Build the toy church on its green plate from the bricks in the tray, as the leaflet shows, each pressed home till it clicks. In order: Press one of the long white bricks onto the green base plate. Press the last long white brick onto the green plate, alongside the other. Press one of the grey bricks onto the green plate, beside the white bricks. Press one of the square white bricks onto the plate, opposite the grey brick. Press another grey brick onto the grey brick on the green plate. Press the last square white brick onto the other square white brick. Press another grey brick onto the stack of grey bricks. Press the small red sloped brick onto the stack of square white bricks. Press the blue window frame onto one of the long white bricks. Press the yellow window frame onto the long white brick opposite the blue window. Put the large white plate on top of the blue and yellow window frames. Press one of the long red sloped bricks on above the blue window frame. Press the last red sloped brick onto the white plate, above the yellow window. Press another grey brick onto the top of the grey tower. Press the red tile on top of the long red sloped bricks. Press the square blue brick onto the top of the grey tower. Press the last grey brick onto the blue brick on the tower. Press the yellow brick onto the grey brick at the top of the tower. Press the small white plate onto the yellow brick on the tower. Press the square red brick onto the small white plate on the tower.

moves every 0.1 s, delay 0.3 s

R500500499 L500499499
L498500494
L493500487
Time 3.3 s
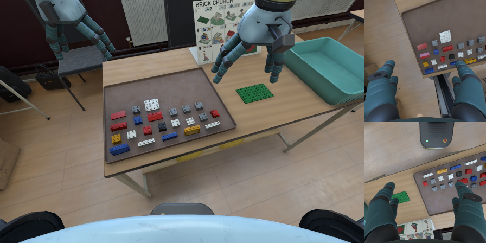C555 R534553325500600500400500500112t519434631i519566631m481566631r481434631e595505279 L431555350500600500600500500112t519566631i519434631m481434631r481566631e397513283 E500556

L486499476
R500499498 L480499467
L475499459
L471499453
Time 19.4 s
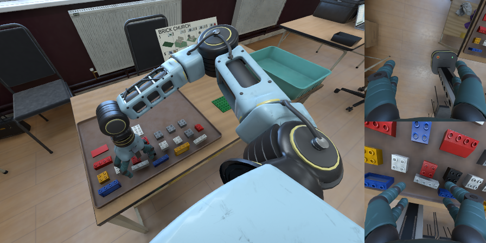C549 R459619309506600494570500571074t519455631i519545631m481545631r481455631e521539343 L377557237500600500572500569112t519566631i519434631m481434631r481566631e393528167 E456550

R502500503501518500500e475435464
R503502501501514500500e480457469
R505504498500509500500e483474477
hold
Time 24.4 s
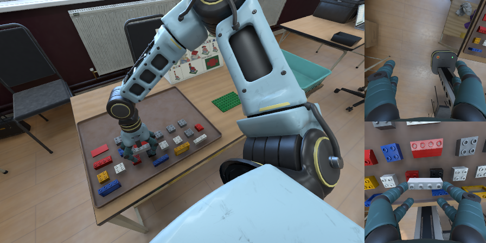C549 R462617323505599490590500545060t519462631i519538631m481533631r481467631e520514335 L377556237500600500572500569112t519566631i519434631m481434631r481566631e393528167 E456550

R511504562e526540518
R511504560i500496500e522539514
R510507553502501500500t500502500e514535510
R508512544e507532507
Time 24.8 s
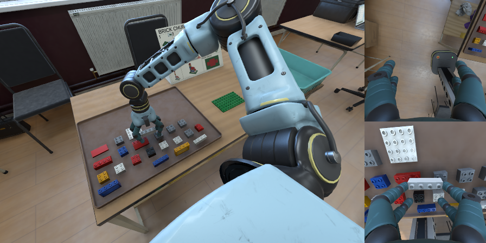C549 R465618341505599490589500545060t519462631i519539631m481534631r481466631e528523341 L377556237500600500572500569112t519566631i519434631m481434631r481566631e393528167 E456550

R506516531e501528505
R504518518t500503500i500495500m500499500r500501500e498521503
R502515508e496515502
R501509502
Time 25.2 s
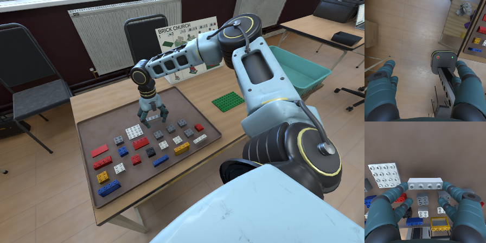C549 R468620360504599491590500544060t519462631i519539631m481534631r481466631e533535345 L377556237500600500572500569112t519566631i519434631m481434631r481566631e393528166 E456550

R500504500
hold
hold
Rt500502500i500496500m500501500r500499500
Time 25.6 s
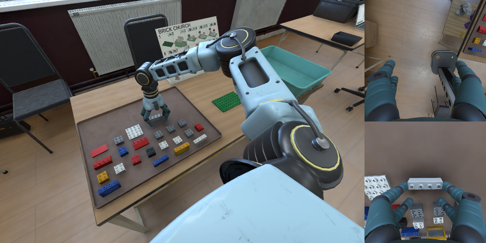C549 R469626365505600491590500544060t519462631i519538631m481534631r481466631e533541345 L377556237500600500572500569112t519566631i519434631m481434631r481566631e393528166 E456550

hold
hold
R501499499
Rt500503500i500495500m500499500r500501500
R500499499t500504500i500494500m500498500r500502500
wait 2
Rt500503500m500500499r500500499
Rt500502500i500495500m500501500r500499500
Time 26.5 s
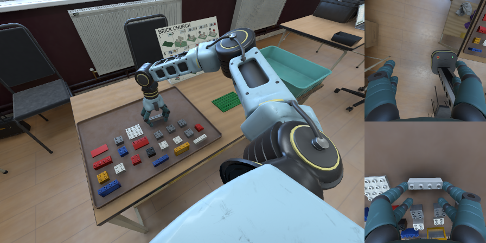C549 R469626365504600492590500544060t519462631i519538632m481534631r481466631e533541345 L377556237500600500572500569112t519566631i519434631m481434631r481566631e393528166 E456550

R501500499i500496499
R501502499
R501503499m500501500r500499500
R501504499
hold
R501502500
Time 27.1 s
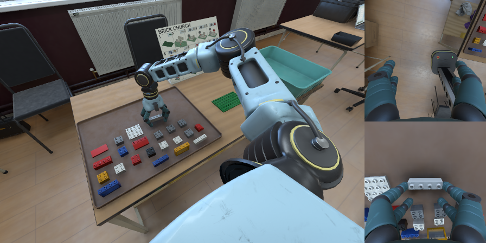C549 R469626365504600492590500544060t519462631i519539631m481534631r481466631e533541345 L377556237500600500572500569112t519566631i519434631m481434631r481566631e393528166 E456550

hold
Ri500495500m500499500r500501500
hold
hold
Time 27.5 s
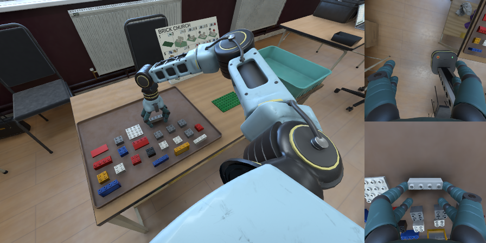C549 R469628365504600492590500544060t519462631i519539631m481534631r481466631e533542345 L377556237500600500572500569112t519566631i519434631m481434631r481566631e393528166 E456550

Rt500501500i500498500
Rt500501500i500501500m500501500r500499500
Rt500498500i500502500m500503500r500497500
Rt500496500i500504500m500505500r500495500
Rt500489500i500510500m500513500r500487500
Rt500492500i500507500
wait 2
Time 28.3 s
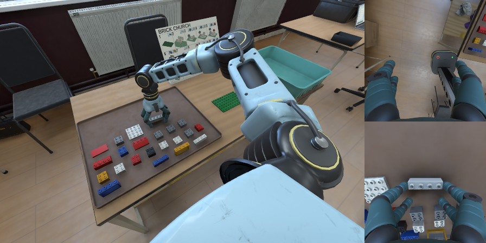C549 R469628365504600492590500544064t519460631i519541631m481536631r481464631e533542345 L377556237500600500572500569112t519566631i519434631m481434631r481566631e393528166 E456550

R501499499
R501497499
R501493499
R501489499
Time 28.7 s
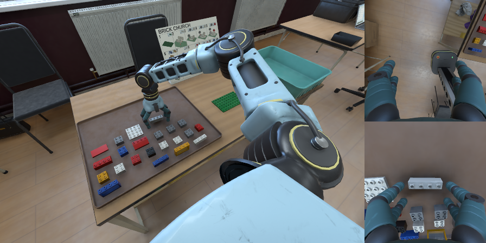C549 R469628365504600492590500544079t519452632i519547631m481547631r481453631e533542345 L377556237500600500572500569112t519566631i519434631m481434631r481566631e393528166 E456550

R501483499
R501477499
R501478500
R501485500
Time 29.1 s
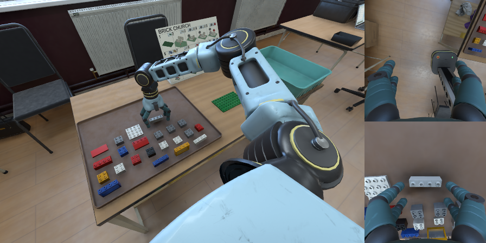C549 R469625365504600492590500544079t519452632i519547631m481547631r481453631e533541345 L377556237500600500572500569112t519566631i519434631m481434631r481566631e393528166 E456550

hold
hold
hold
R500496501500497500500t500505500i500494500m500494500r500506500
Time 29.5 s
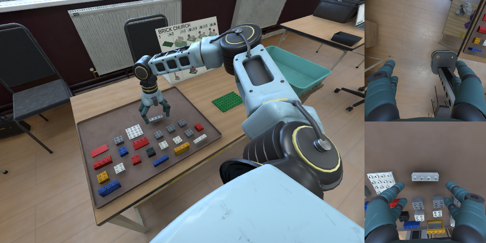C549 R469619365504600492590500544079t519452632i519547631m481547631r481453631e535539345 L377556237500600500572500569112t519566631i519434631m481434631r481566631e393528167 E456550

R499492502500494500500t500511500i500488500m500488500r500512500
R499493502501488500500i500488500m500488500r500512500
R499496502501483501500t500511500i500488500m500488500r500512500
R500499501501479501500t500511500i500488500m500488500r500512500
R500500501501478501500t500503499i500495499m500495499r500505499e496499500
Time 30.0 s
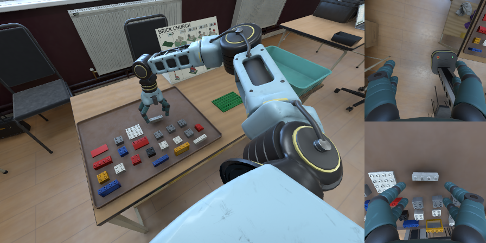C549 R468618365505600492588500547069t519457632i519543631m481543631r481458631e535538345 L377556237500600500572500569112t519566631i519434631m481434631r481566631e393528166 E456550

R500501501501477501500t500515496i500478494m500478494r500522494
R500500501501477501500t500506499i500492499m500492499r500508499
R500500500501477501500t500517496i500477493m500477493r500523493
R501500500501478501500t500497502i500507503m500507503r500493503
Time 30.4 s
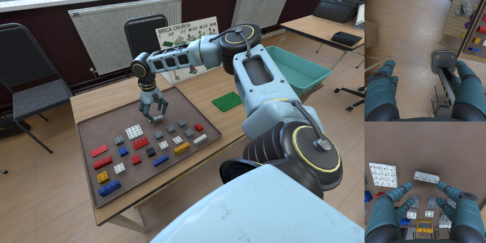C549 R468617366505600494576500565044t519469631i519530631m481530631r481471631e534539345 L377556237500600500572500569112t519566631i519434631m481434631r481566631e393528166 E456550

R501501500501478502500
R501501500501477502500
R501500500500477502500r500493501
R500500500500477501500i500503500m500503500e498500500
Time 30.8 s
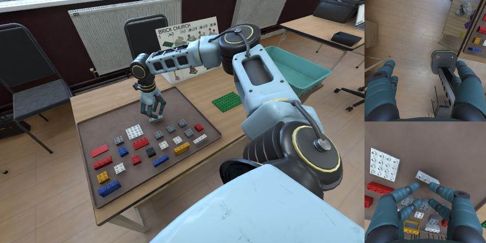C549 R468617366506600497556500583015t519482629i519513627m481513627r481487627e534539345 L377557237500600500572500569112t519566631i519434631m481434631r481566631e393528166 E456550

R500500500500478501500
R500500500501478501500
R501500500500478502500
R501500500500477502500
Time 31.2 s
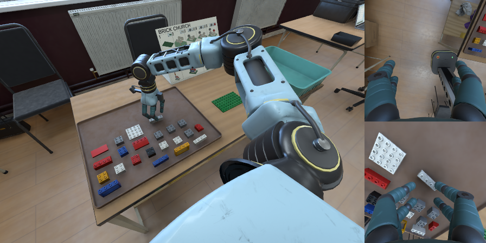C549 R468618367504600499531500595035t519474631i519526631m481526631r481474631e535539345 L377556237500600500572500569112t519566631i519434631m481434631r481566631e393528166 E456550

R501500500500477502500
R501500500500477501500
R501501500500478501500e499499500
R500501501500478501500
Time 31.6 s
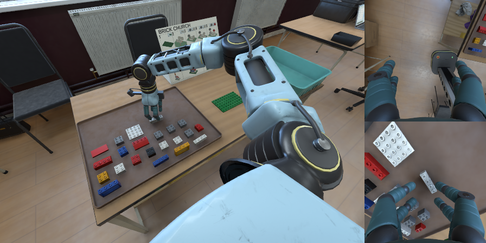C549 R468618367503600500505500600036t519474631i519527631m481526631r481474631e536540345 L377556237500600500572500569112t519566631i519434631m481434631r481566631e393528166 E456550

R500501501500478502500
R500501502500478502500
R499505504500483501500
R498509506500490500500
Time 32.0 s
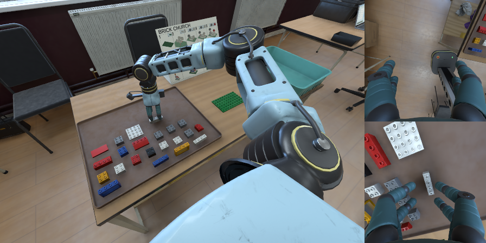C549 R467618367501600500478500598036t519474631i519527631m481527631r481474631e537540345 L377557237500600500572500569112t519566631i519434631m481434631r481566631e393528166 E456550

R498508504
hold
R500501500
hold
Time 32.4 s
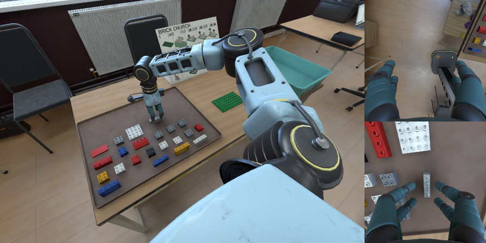C549 R467620368500600500458500591036t519474631i519527631m481527631r481474631e536541346 L377557237500600500572500569112t519566631i519434631m481434631r481566631e393528166 E456550

hold
hold
R501507500t500506500i500495500m500495500r500505500
R501513500
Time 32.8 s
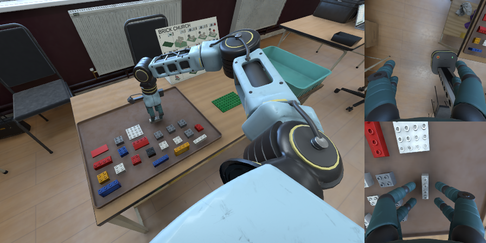C549 R466621369500600501458500591036t519474631i519527631m481527631r481474631e535542346 L377557237500600500572500569112t519566631i519434631m481434631r481566631e393528166 E456550

R502516500t500506500i500495500m500495500r500505500
R501515499t500506500i500495500m500495500r500505500
R501513499t500506500i500495500m500495500r500505500
R501510499t500506500i500495500m500495500r500505500
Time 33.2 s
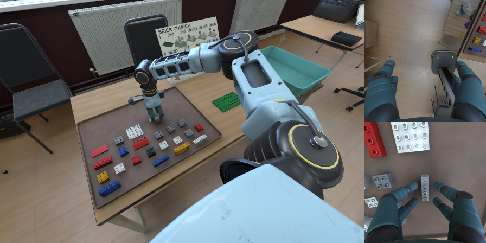C549 R466624369500600500458500591028t519479631i519523631m481523631r481477631e535543346 L377557237500600500572500569112t519566631i519434631m481434631r481566631e393528166 E456550

R501506499t500506500i500495500m500495500r500505500
Rt500506500i500495500m500495500r500505500
Rt500501500i500499500m500495500r500505500
Rm500500499r500505500
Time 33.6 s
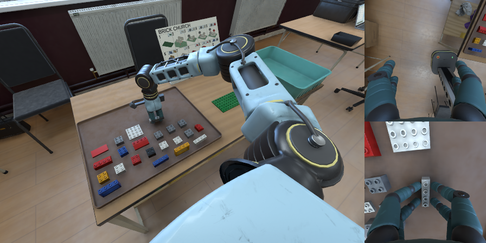C549 R466628369500600500458500591015t519486631i519517631m481517631r481483631e534545346 L377557237500600500572500569112t519566631i519434631m481434631r481566631e393528166 E456550

Rt500508497i500490497m500491497r500508497
R501499500t500520490i500472486m500473486r500525486
R501493500t500529482i500459472m500459472r500538473
R501486500t500531479i500455465m500456466r500541467
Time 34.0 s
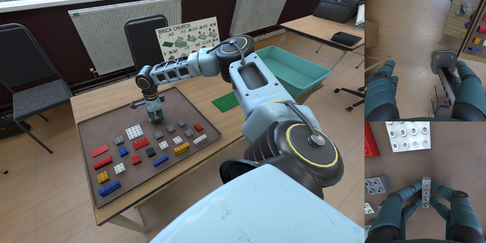C549 R466629369500600501458500591013t519487632i519517632m481516631r481486631e534545346 L377557237500600500572500569112t519566631i519434631m481434631r481566631e393528166 E456550

R501478499e504489499
R501475499r500540468e503488499
R501481499
R501490499499500500500
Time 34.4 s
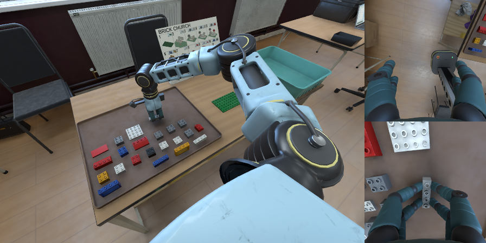C549 R467626369500600501458500591008t519491630i519515631m481514631r481489630e534544346 L377557237500600500572500569112t519566631i519434631m481434631r481566631e393528166 E456550

hold
hold
R501499500
hold
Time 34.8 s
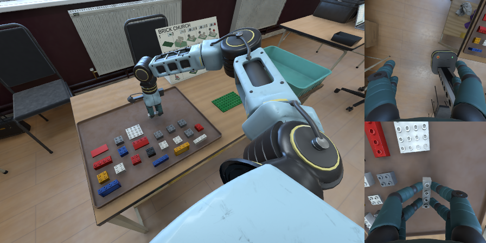C549 R467620369500600500458500591008t519491630i519515631m481514631r481489630e536541346 L377556237500600500572500569112t519566631i519434631m481434631r481566631e393528167 E456550

R505498501
R512495503
R524495507500499500500
R538497511
R551500515501498500500t500529481
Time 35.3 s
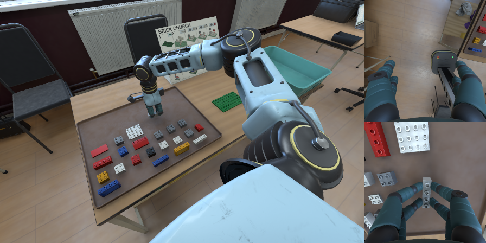C549 R467620369500600500458500591008t519491630i519515631m481514631r481489630e537541345 L377556237500600500572500569112t519566631i519434631m481434631r481566631e393528166 E456550

R559501517501497500500
R564501518501497500500e550504489
R565501519501497500500e547506487
R566502519500496500500e545507484
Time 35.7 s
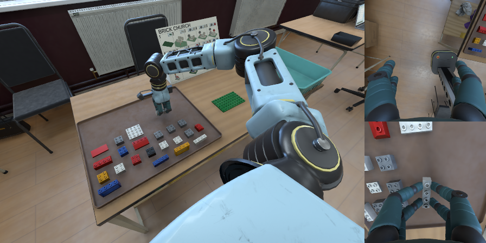C549 R480619373500600501456499590008t519491630i519515631m481513631r481489630e551542344 L377556237500600500572500569112t519566631i519434631m481434631r481566631e393528166 E456550

R566502519501496500500
R566502519501496500500
R566501519501497499500
R566501519501497499500
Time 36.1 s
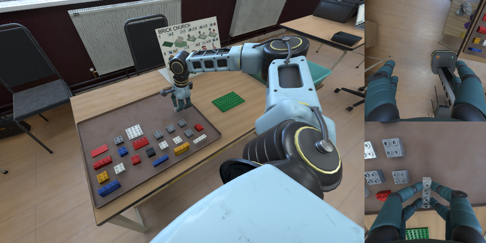C549 R499620379499600501453498588008t519491630i519515631m481513631r481489630e563543340 L377556237500600500572500569112t519566631i519434631m481434631r481566631e393528166 E456550

R566501519501497499500
R566502519501496499500
R566501520501496500500
R565501519501497500500
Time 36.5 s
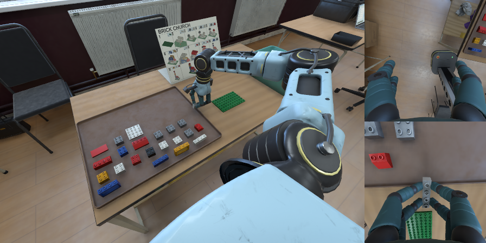C549 R521620386498600502449497586008t519491630i519515631m481513631r481489630e576547333 L376556237500600500572500569112t519566631i519434631m481434631r481566631e392528167 E456550

R563501518501497500500
R557502516
R549503514
R537505511501499499500
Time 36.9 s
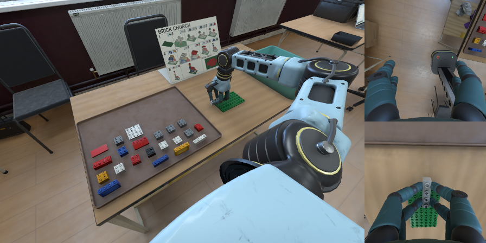C549 R544621393498600503445496584008t519491630i519515631m481513631r481489630e584551327 L376556237500600500572500569112t519566631i519434631m481434631r481566631e392528167 E456550

R523509507
R512510503
hold
Rt500529482i500455464m500457465
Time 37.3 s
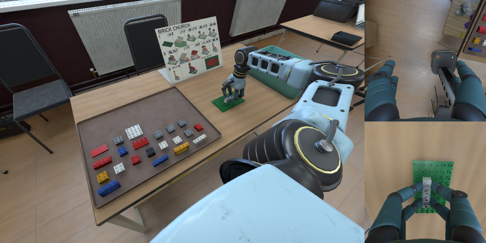C549 R562623398497600503443496582008t519491630i519515631m481513631r481489630e586551325 L376556237500600500572500569112t519566631i519434631m481434631r481566631e392528167 E456550

R500500499
hold
hold
hold
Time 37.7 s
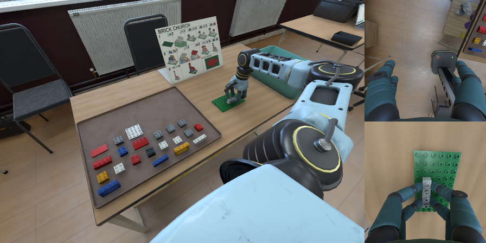C549 R564625399498600504443496582008t519491630i519515631m481513631r481489630e586551325 L376556237500600500572500569112t519566631i519434631m481434631r481566631e392528167 E456550

hold
hold
R499499498
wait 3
R501502498
R502504497500501500500
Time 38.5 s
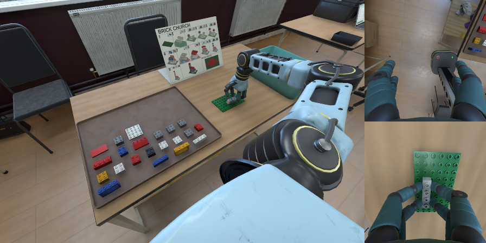C549 R564625399498600504443496582008t519491630i519515631m481513631r481489630e586551325 L376556237500600500572500569112t519566631i519434631m481434631r481566631e392528167 E456550

R502504497
Rt499528483
R500500499500500500500
R500499499
hold
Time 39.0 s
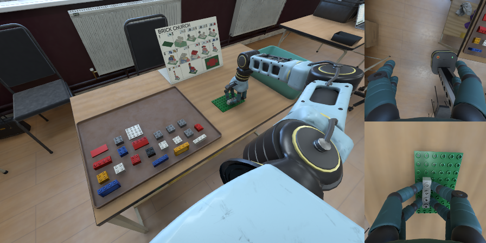C549 R564626398498600504444496583008t519491630i519515631m481513631r481489630e586551325 L376556237500600500572500569112t519566631i519434631m481434631r481566631e392528167 E456550

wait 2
R500500499
R500501499499500500500
hold
R500501499
R500502499
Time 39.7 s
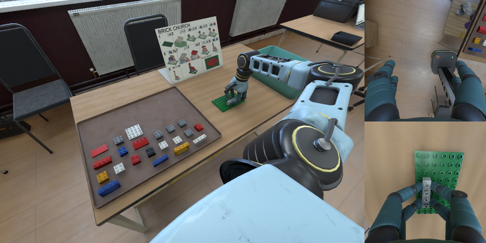C549 R564627398498600503444496583008t518490630i519515631m481513631r481489630e586551325 L376556237500600500572500569112t519566631i519434631m481434631r481566631e392528167 E456550

hold
hold
hold
R500502499
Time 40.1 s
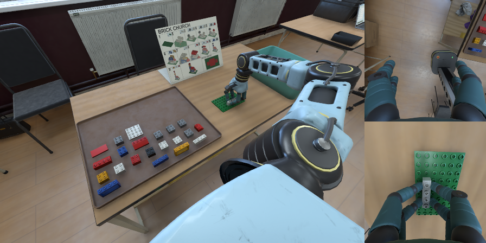C549 R564627398498600503444497583008t518490630i519515631m481513631r481489630e585551326 L376556237500600500572500569112t519566631i519434631m481434631r481566631e392528167 E456550

R500504499
R500506499
R501507499
R501509499
R501508499
R501508499
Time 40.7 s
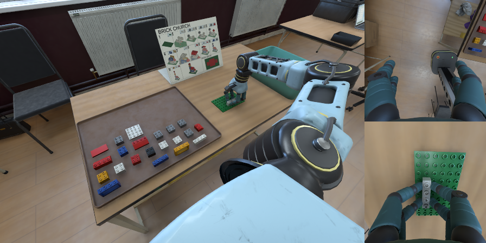C549 R564628399498600503444497583008t518490630i519515631m481513631r481489630e585551326 L376556237500600500572500569112t519566631i519434631m481434631r481566631e392528167 E456550

hold
Rt501530480i500456467m500457467
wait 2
R500506499t500516492i500474487m500475487r500523487
R500504499t499500500i500499500m500499500r500499500
R500502499t499498500i500502500m500502500r500498500
R501501499t500496500i500504500m500504500r500496500
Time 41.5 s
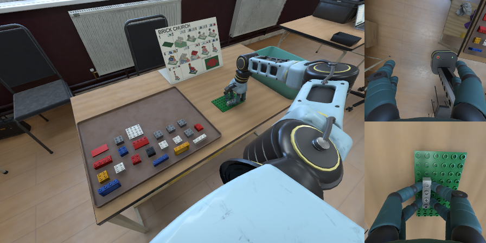C549 R564628399498600503444496583008t519490630i519515631m481514631r481489630e585551327 L376556237500600500572500569112t519566631i519434631m481434631r481566631e392528168 E456550

R501500499t500491500i500507500m500507500r500493500
Rt500489501i500508500m500508500r500491501
Rt500489501i500505500m500504500r500490501
Ri500499500m500501500r500491501
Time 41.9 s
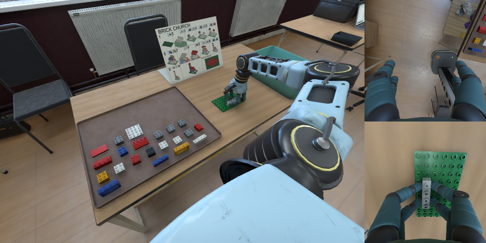C549 R564628398498600503444497583015t518487630i519518631m481517631r481485630e585551326 L376556237500600500572500569112t519566631i519434631m481434631r481566631e392528167 E456550

Rt500499500r500497501
R500499499t500502500i500498500r500501500
R500493499r500503500
R499484498
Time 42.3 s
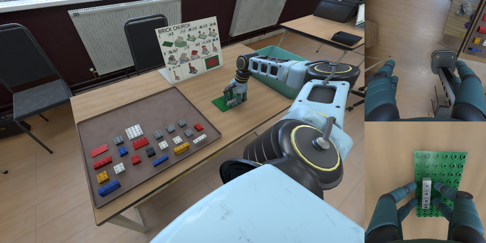C549 R564629398498600502444497583031t518476631i519523631m481522631r481476631e585551326 L376556237500600500572500569112t519566631i519434631m481434631r481566631e392528167 E456550

R494474492
R487468483
R477469471
R468478459e516508480
